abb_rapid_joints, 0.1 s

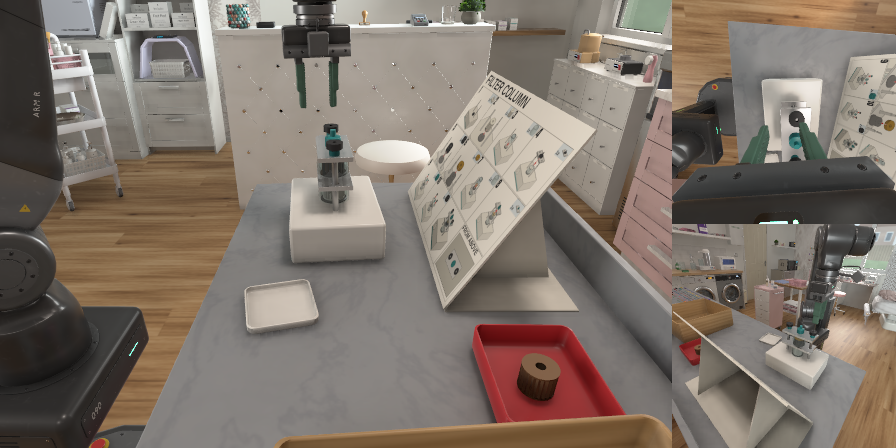R joints -40 27 61 0 93 121, 494 279 241, 0 0 -100, 99 16 0, 42. Torso joints 360. Base. Camera 547 -520 413, -3 88 -47, 100 2 -2
MoveAbsJ [-40.0,26.6,60.6,-0.1,92.8,120.9], vmax, fine, tool0;
g_MoveTo 41.9;
Set_torso [359.7];
Set_base [0.0,0.0,0.0];

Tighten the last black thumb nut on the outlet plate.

MoveAbsJ [-43.9,20.0,67.7,-0.1,92.3,124.7], vmax, fine, tool0;
g_MoveTo 79.9;
Set_base [-0.2,0.1,0.0];
